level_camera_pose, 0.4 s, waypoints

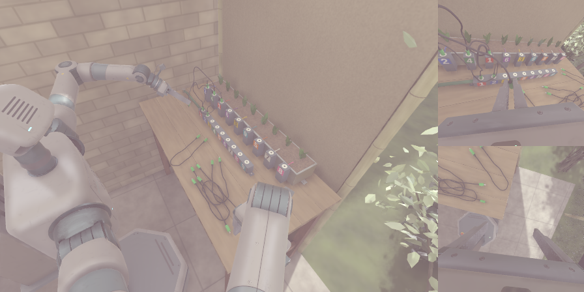R 86 625 199, 0 100 0, 59 0 -81, 128. L -176 682 973, 77 63 2, 31 -35 -89, 12. Base. Camera 885, -1 73 69, 100 1 0
R522656300500600500559500419128 L456671493577563502531465411012 B500500500

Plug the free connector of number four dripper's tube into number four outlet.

L485694485582557502509491401000
